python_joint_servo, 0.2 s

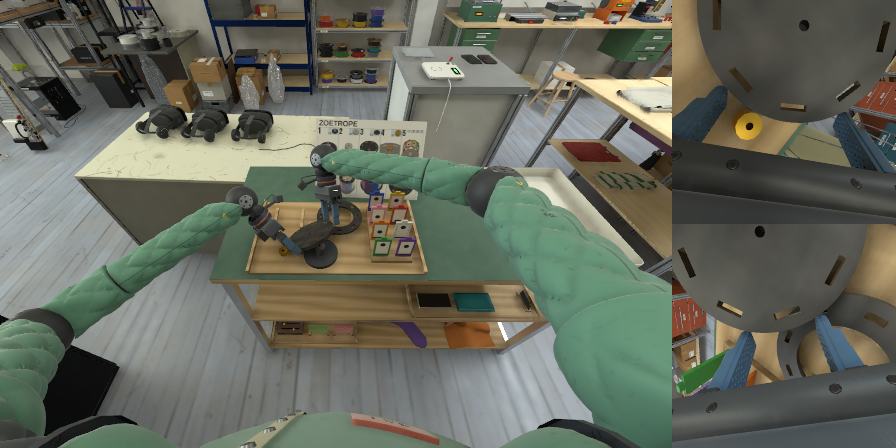R joints 71 15 -90 72 -83 102 -63, 759 23 73, -53 -12 -84, 70 50 -51, 63. L joints 32 45 -47 107 -94 77 -6, 655 155 58, -17 -58 -79, -70 -50 52, 110. Torso joints 886. Base. Head 0 48. Camera 145 4 743, 66 0 -75, 1 -100 0
right.servo_j([1.233, 0.269, -1.576, 1.259, -1.455, 1.784, -1.106])
right.gripper.move(0.063)
left.servo_j([0.553, 0.781, -0.823, 1.859, -1.648, 1.352, -0.106])
left.gripper.move(0.110)
torso.move(0.886)
base.move(0.000, 0.000, 0.000)
head.move(0.007, 0.837)

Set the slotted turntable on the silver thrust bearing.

right.servo_j([1.230, 0.270, -1.571, 1.270, -1.446, 1.782, -1.096])
right.gripper.move(0.062)
left.servo_j([0.557, 0.775, -0.820, 1.861, -1.651, 1.345, -0.095])
head.move(0.006, 0.835)
